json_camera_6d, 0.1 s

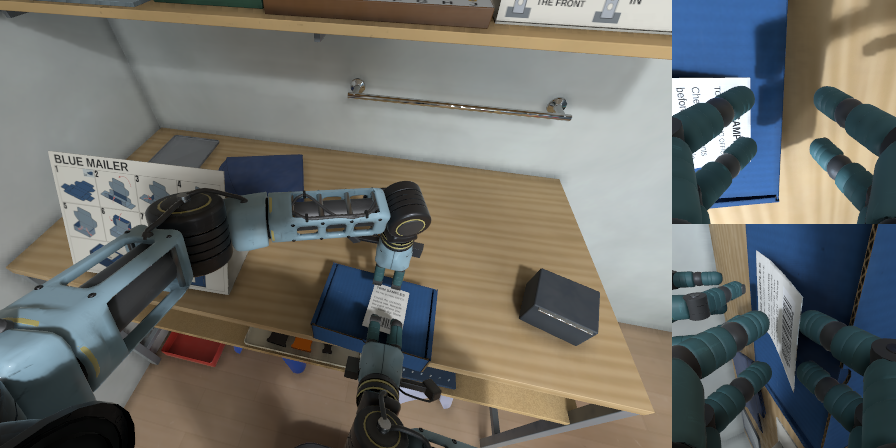R 88 200 565, 19 -31 93, -11 93 34, 16, tips 19 -16 131, 19 16 131, -19 16 131, -19 -16 131. L 114 99 648, 4 55 84, 26 -81 52, 34, tips 19 25 131, 19 -25 131, -19 -26 131, -19 25 131. Base. Camera 1496, 0 -66 -75
{"right": {"position": [0.088, 0.200, 0.565], "rotation": [0.974, 0.172, -0.145, -0.115, 0.934, 0.337], "gripper": 0.016, "thumb": [0.019, -0.016, 0.131], "index": [0.019, 0.016, 0.131], "middle": [-0.019, 0.016, 0.131], "ring": [-0.019, -0.016, 0.131]}, "left": {"position": [0.114, 0.099, 0.648], "rotation": [-0.965, -0.199, 0.173, 0.261, -0.813, 0.521], "gripper": 0.034, "thumb": [0.019, 0.025, 0.131], "index": [0.019, -0.025, 0.131], "middle": [-0.019, -0.026, 0.131], "ring": [-0.019, 0.025, 0.131]}, "base": [0.000, 0.000, 0.000]}

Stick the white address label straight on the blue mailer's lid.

{"right": {"position": [0.089, 0.196, 0.568], "rotation": [0.978, 0.159, -0.134, -0.107, 0.936, 0.335], "gripper": 0.016, "thumb": [0.019, -0.016, 0.132], "index": [0.019, 0.017, 0.131], "middle": [-0.019, 0.017, 0.131], "ring": [-0.019, -0.017, 0.131]}, "left": {"position": [0.115, 0.106, 0.644], "rotation": [-0.957, -0.218, 0.190, 0.286, -0.807, 0.517], "gripper": 0.034, "thumb": [0.019, 0.025, 0.131], "index": [0.019, -0.025, 0.131], "middle": [-0.019, -0.026, 0.131], "ring": [-0.019, 0.026, 0.131]}, "base": [0.000, 0.000, 0.000]}
